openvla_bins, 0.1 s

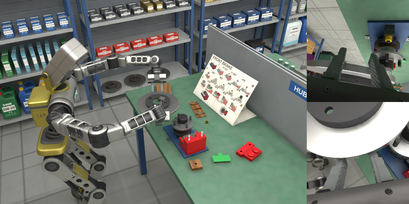R 27 92 1545, 2 19 98, 100 -4 -1, 40. L 25 -47 1742, 4 99 -14, 100 -4 0, 41. Base. Camera 1149, -5 -81 -58

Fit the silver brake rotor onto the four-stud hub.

128 128 128 128 128 128 93 128 128 128 128 128 128 93 126 128 127
